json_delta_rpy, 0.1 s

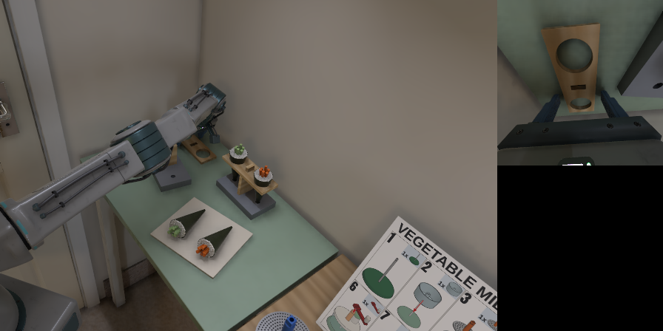R 812 -92 17, 24 35 -91, -82 57 0, 78. Base. Camera -149 -454 820, 75 12 -66, 27 -95 13

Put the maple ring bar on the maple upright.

{"arm": {"position": {"x": 0.0, "y": 0.1, "z": -0.4}, "grip": 0.44}}
